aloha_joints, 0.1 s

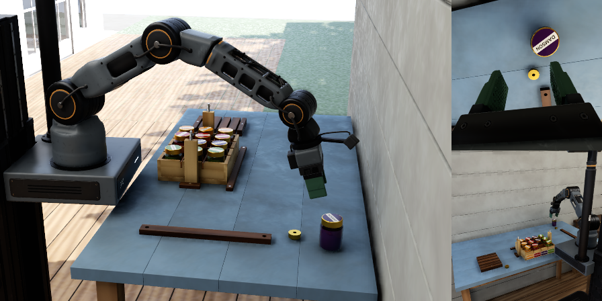R joints 17 51 67 5 46 -16, 668 -170 937, 28 -2 -96, -6 -100 0, 63. Torso joints 513. Base. Camera 562 -1474 1492, -8 94 -34, 100 8 1
[0.292, 0.895, 1.168, 0.090, 0.803, -0.286, 0.67, 0.513, 0.000, 0.000, 0.000]

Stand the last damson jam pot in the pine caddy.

[0.329, 1.040, 0.957, 0.113, 0.848, -0.331, 0.67, 0.513, 0.000, 0.000, 0.000]
